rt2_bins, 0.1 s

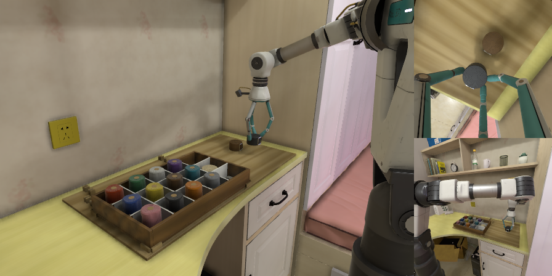R 325 -672 89, 0 0 -100, -40 -92 0, 42, tips 0 -53 199, 13 8 199, -12 7 199. Base. Camera 199 515 494, 26 -91 -34, -96 -28 0

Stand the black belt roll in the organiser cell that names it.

0 129 139 134 128 128 128 215 128 128 128 128 128 128 128 128 128 128 128 128
